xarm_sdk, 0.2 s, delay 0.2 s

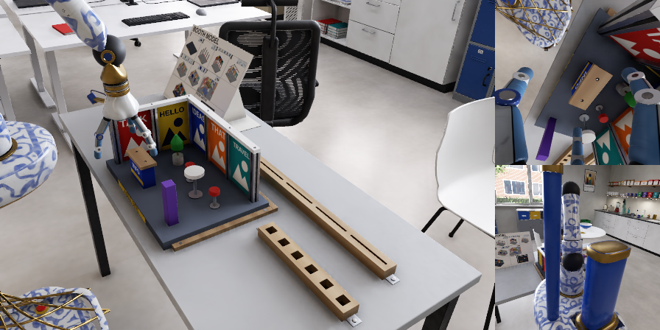R 386 -110 146, 5 1 -100, 100 2 5, 142, tips 0 -80 147, 69 40 146, -69 40 147. Base. Camera 96 -1129 735, 46 71 -54, 84 -54 2
arm.set_servo_cartesian([386.3, -110.2, 146.3, 177.1, -0.4, 91.4])
arm.set_gripper_position(850)
arm.move_thumb(0.0, -80.4, 146.6)
arm.move_index(69.4, 40.4, 146.4)
arm.move_middle(-69.5, 40.1, 146.5)
base.move(0.0, 0.0, 0.0)

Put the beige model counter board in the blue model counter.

arm.set_servo_cartesian([380.7, -146.4, 236.8, 177.3, -0.4, 91.4])
arm.move_thumb(0.0, -80.6, 146.7)
arm.move_index(69.4, 40.3, 146.3)
arm.move_middle(-69.4, 39.8, 146.5)
base.move(0.0, 0.1, 0.0)
